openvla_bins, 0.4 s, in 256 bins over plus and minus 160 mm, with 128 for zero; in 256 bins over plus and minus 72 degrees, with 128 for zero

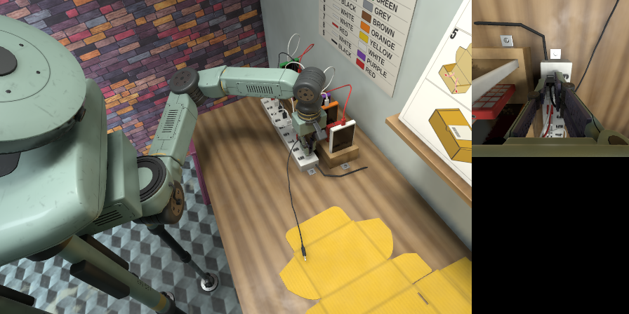R 230 -33 927, 19 60 78, -94 35 -4, 14. Base. Camera 798, -20 -63 -75

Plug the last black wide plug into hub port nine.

129 133 133 128 128 128 11 128 128 128
